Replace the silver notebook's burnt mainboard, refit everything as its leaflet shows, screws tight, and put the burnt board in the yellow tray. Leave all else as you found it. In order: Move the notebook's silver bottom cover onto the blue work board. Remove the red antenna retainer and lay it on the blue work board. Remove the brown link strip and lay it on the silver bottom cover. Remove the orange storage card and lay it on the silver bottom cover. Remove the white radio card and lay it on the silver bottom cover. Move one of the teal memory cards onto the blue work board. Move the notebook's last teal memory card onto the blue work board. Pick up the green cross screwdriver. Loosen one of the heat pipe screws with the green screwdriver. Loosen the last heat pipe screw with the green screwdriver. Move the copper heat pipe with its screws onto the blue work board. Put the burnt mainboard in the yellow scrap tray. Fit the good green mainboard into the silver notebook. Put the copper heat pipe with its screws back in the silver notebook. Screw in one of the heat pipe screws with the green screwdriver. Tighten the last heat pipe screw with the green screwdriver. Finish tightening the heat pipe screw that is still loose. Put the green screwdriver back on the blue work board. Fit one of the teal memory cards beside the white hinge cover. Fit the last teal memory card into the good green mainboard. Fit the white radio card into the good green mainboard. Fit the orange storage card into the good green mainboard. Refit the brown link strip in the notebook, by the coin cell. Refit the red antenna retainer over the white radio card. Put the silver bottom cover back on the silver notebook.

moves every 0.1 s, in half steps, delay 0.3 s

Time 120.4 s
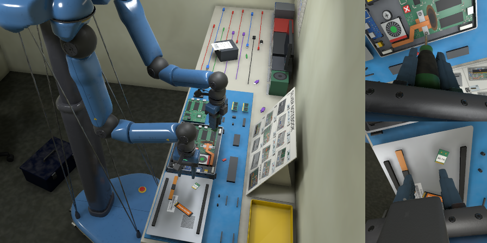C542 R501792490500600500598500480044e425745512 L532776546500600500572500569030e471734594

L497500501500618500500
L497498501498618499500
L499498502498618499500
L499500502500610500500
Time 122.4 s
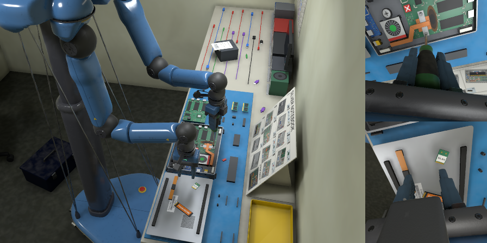C542 R501792490500600500598500480044e425745512 L532777546500600500550500586030e470735594

L501502503501382498500
L499502502501382498500
L499502502501382498500
L499502502501382498500
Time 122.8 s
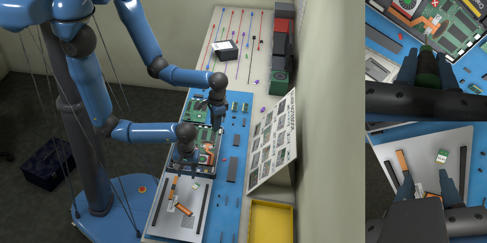C542 R501792490500600500598500480044e425745512 L532777546499600500463500593030e471734594

L499502502500380500500
L497502501500380500500
L497502501500380500500
L497502501500390500500
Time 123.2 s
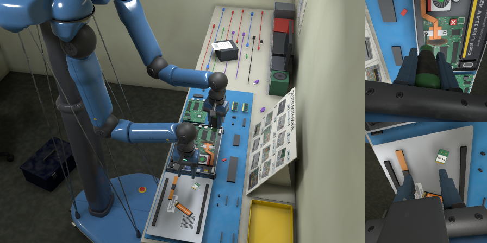C542 R501792490500600500598500480044e425745512 L532777546500600500402500519030e470735594

L497502501500432500500
L498502499502476501500
hold
L499502502500500500500
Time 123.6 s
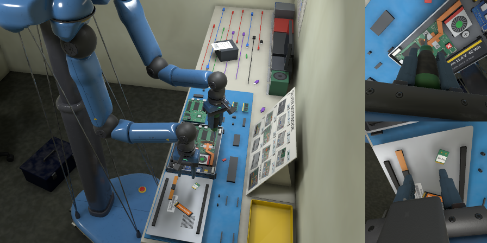C542 R501792490500600500598500480044e425745512 L532777546500600499420500441030e470735595

L499502502
hold
hold
L500498500
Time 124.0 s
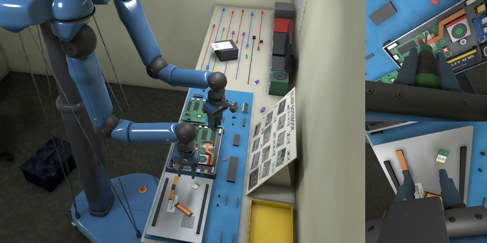C542 R501792490500600500598500480044e425745512 L532777546500600500423500437030e470735595

L500492500502508501500
L500492500502550501500
L502496501500596500500
L502498501500614500500
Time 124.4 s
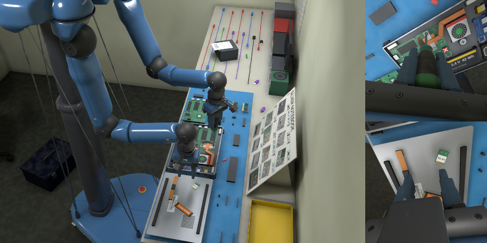C542 R501792490500600500598500480044e425745512 L532777546500600500422500437030e470735595

L502498501500616500500
L500498500500618500500
L501498498500618500500
L501500498499618502500
